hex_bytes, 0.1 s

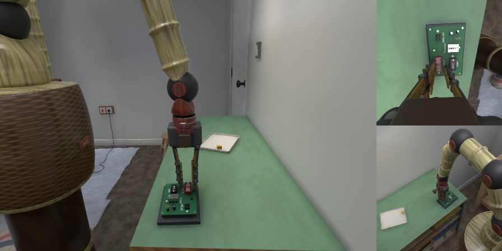R -18 352 555, 0 100 0, -100 0 1, 25. Base. Camera 405, -1 31 95, 100 4 0

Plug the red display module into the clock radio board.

7FC7FE7F5800800800C06800800800
